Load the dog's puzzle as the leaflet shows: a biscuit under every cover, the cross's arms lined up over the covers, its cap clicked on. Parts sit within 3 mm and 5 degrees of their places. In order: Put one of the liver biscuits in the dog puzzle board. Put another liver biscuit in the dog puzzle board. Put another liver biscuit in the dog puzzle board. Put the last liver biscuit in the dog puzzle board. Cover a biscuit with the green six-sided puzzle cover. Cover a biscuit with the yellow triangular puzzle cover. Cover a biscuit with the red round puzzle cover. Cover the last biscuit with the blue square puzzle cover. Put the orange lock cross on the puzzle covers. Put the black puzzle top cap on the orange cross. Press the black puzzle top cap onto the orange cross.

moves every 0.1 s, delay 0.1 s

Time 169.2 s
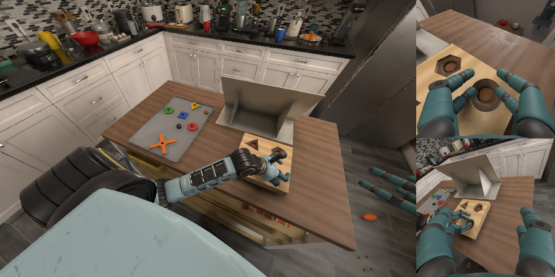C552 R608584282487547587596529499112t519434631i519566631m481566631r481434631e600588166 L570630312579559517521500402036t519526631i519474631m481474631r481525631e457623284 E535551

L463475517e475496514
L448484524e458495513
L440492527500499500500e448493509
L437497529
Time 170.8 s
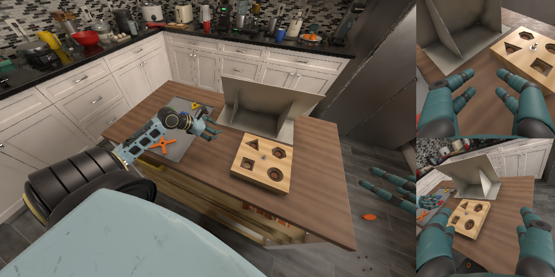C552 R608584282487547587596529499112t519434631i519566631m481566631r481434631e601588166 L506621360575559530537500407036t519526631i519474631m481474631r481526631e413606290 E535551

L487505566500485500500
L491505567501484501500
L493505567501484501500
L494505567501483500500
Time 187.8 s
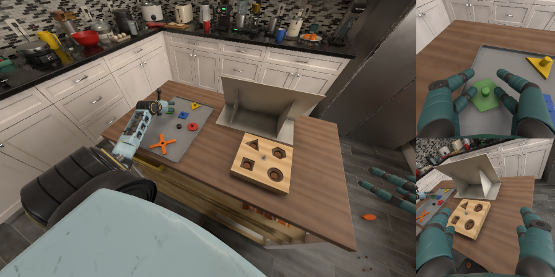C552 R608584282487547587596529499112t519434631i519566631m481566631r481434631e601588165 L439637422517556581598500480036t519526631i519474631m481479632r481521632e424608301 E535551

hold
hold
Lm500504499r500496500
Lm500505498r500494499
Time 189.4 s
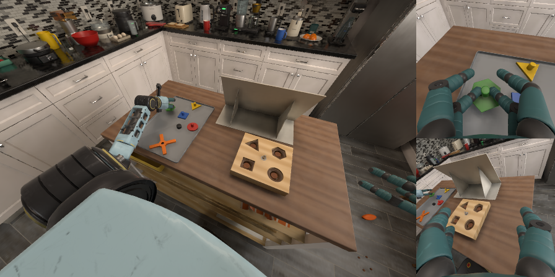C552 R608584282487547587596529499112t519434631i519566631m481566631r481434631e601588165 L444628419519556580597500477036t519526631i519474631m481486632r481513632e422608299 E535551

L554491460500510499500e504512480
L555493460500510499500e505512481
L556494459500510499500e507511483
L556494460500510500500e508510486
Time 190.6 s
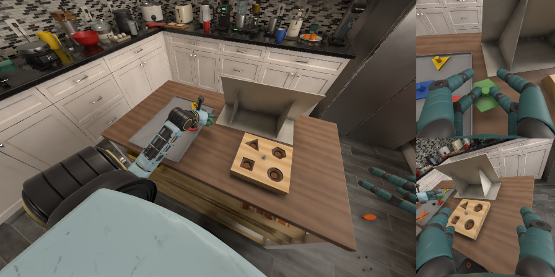C552 R608584282487547587596529498112t519434631i519566631m481566631r481434631e600588165 L502620379544556570585500447036t519526631i519474631m481486632r481513632e432618286 E535551

L558497466500510500500e527506503
L559497466500510500500e530505503
L559498467500510499500e532505504
L560499468499510499500e534504504
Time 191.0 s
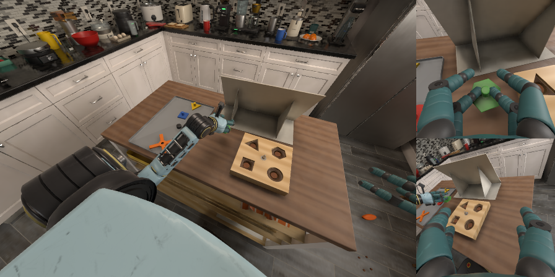C552 R608584282487547587596529498112t519434631i519566631m481566631r481434631e600588165 L523619367551556565578500438036t519526631i519474631m481486632r481513632e441621287 E535551

L560500469499510499500
L560499470500510499500
L560500470500510499500
L560500470500510500500e537497503
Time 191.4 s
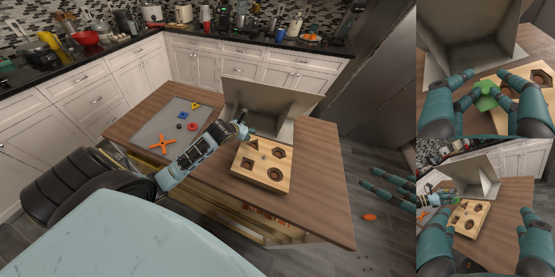C552 R608584282487547587596529498112t519434631i519566631m481566631r481434631e600588165 L545619356559556559571500429036t519526631i519474631m481486632r481513632e454622288 E535551

L560500470500510500500e537495504
L559500471500510499500e537493503
L556503472500510499500e535492501
L549506475500509499500e531492499
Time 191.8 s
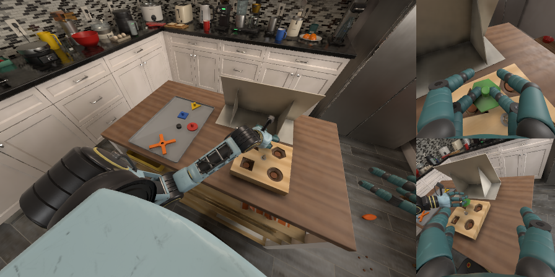C552 R608584282487547587596529498112t519434631i519566631m481566631r481434631e600588166 L566620346565556552562500422036t519526631i519474631m481486632r481513632e467620289 E535551

L535511482e520495498
L520515489499504499500
L507512495
hold
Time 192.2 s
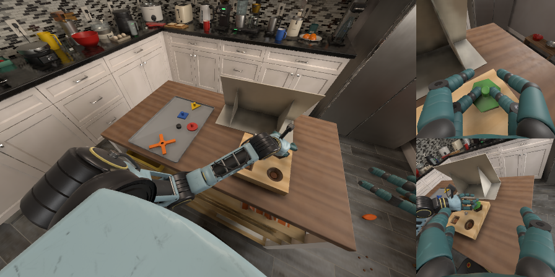C552 R608584282487547587596529498112t519434631i519566631m481566631r481434631e600588166 L581623339569556546556500417036t519526631i519474631m481486632r481513632e475618288 E535551

L498502500500500500500
hold
hold
L498505500500502500500
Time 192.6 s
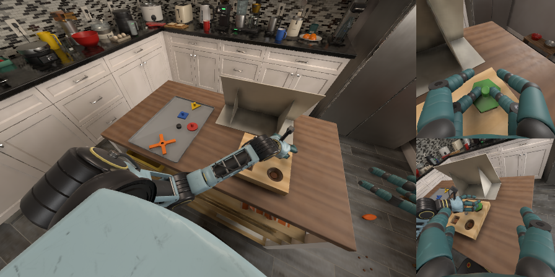C552 R608584282487547587596529499112t519434631i519566631m481566631r481434631e600588166 L582625339569556546555500417036t519526631i519474631m481486632r481513632e475619288 E535551

L497511500
L497514500500502500500
L498512500
L499507500501501500500
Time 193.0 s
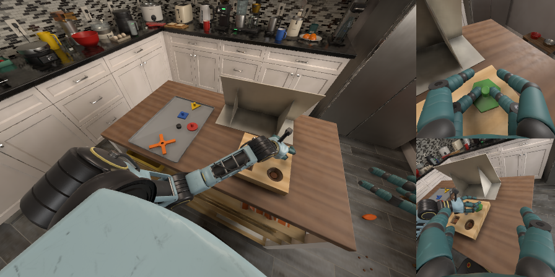C552 R608584282487547587596529499112t519434631i519566631m481566631r481434631e600588166 L581628339570556544554500416036t519526631i519474631m481486632r481513632e474619288 E535551

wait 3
Lm500501500r500499500
L499499500r500499500
Lt500501500i500499500m500499500r500501500
L499496500t500504500i500496500m500497500r500503500
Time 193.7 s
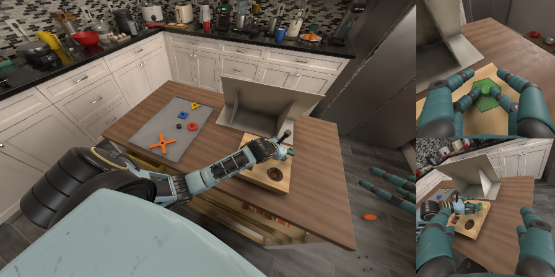C552 R608584282487547587596529499112t519434631i519566631m481566631r481434631e600588166 L581630339570556544553500415036t519526631i519474631m481485632r481514632e474619288 E535551

L498486500m500496499r500504499
L494475501t500501500i500499500
L478471505500497500500t500498500i500502500m500490499r500510499
L460475510500494500500r500510500e480504502
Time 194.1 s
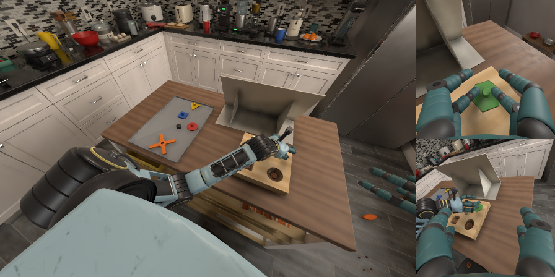C552 R608584282487547587596529499112t519434631i519566631m481566631r481434631e600588166 L580624339570556544553500415042t519529631i519471631m481482631r481518631e474619288 E535551

L445484514499492500500r500508500e467508499
L438492516500491500500e460508496
L434497517500490500500r500501500e457508493
L433499518500489500500e456506491
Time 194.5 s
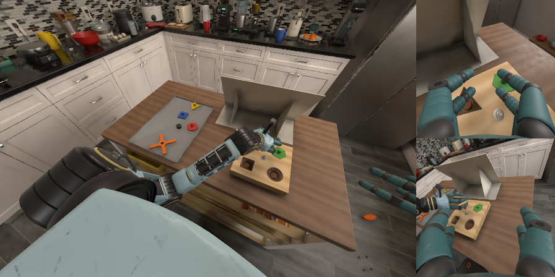C552 R608584282487547587596529499112t519434631i519566631m481566631r481434631e600588166 L562619344566556550560500420038t519527631i519473631m481474631r481527631e465621288 E535551

L434499518500489500500e456503490
L434499519500489500500
L435500521500489501500
L436500524500489501500
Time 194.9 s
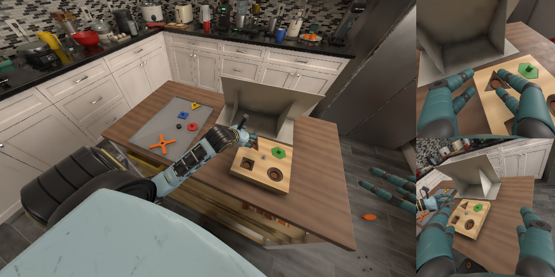C552 R608584282487547587596529499112t519434631i519566631m481566631r481434631e600588166 L539619350560555558570500429037t519527631i519473631m481473631r481527631e449623284 E535551

L438501529500487501500e467495493
L440502534500486500500
L444502539500485500500
L447503543500485500500
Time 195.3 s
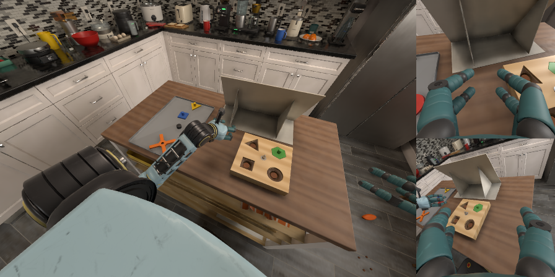C552 R608584282487547587596529499112t519434631i519566631m481566631r481434631e600588166 L518619360551556566580499439037t519527631i519473631m481473631r481527631e437621281 E535551

L452503547500484501500e494497508
L455504551500484501500e499497514
L460504555500483500500e506497520
L464505558500483500500e513498523
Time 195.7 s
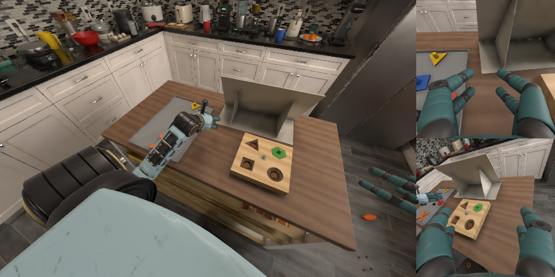C552 R608584282487547587596529499112t519434631i519566631m481566631r481434631e600588166 L501620377538556574589500454037t519527631i519473631m481473631r481527631e434620284 E535551

L469505560501482500500e518497528
L473506561501483500500
L476506562501483501500
L477505563500483500500
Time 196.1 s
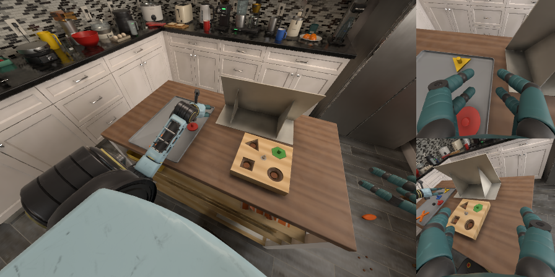C552 R608584282487547587596529499112t519434631i519566631m481566631r481434631e600588165 L491622399523556580596499473037t519527631i519473631m481473631r481527631e439618293 E535551

L477505563500482500500
L478506562500483500500
L479508557501484500500e526477537
L481510551501486500500e523475534
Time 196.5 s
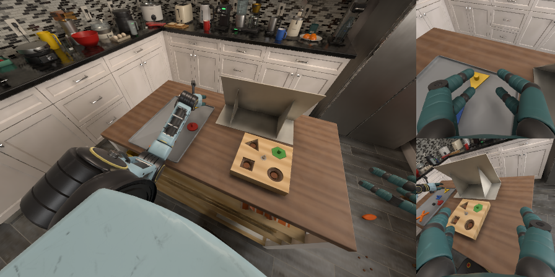C552 R608584282487547587596529498112t519434631i519566631m481566631r481434631e600588165 L483624421506557582600499493037t519527631i519473631m481473631r481527631e449613306 E535551

L486514535501489500500e517480524
L492516520e512488514
L497513507
hold
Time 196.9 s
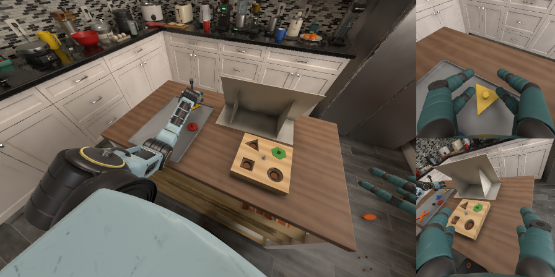C552 R608584282487547587596529498112t519434631i519566631m481566631r481434631e600588165 L478629433496556583600499505037t519527631i519473631m481473631r481527631e455607315 E535551

hold
L499500499
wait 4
L498499500
hold
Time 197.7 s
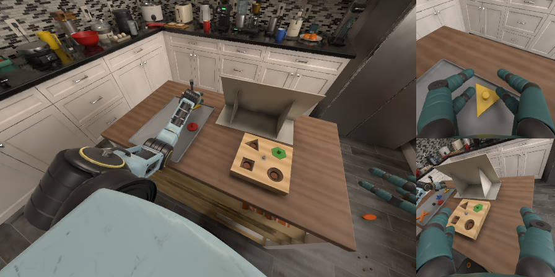C552 R608584282487547587596529499112t519434631i519566631m481566631r481434631e600588165 L478630433496556583600499505037t519527631i519473631m481473631r481527631e455606315 E535551

hold
hold
L500507498500499501500
L501513497
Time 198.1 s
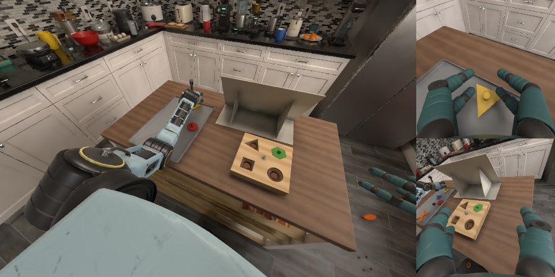C552 R608584282487547587596529499112t519434631i519566631m481566631r481434631e600588165 L478630434496556583600500505037t519527631i519473631m481473631r481527631e455606315 E535551

L501517497
L500514498
L499510498
hold
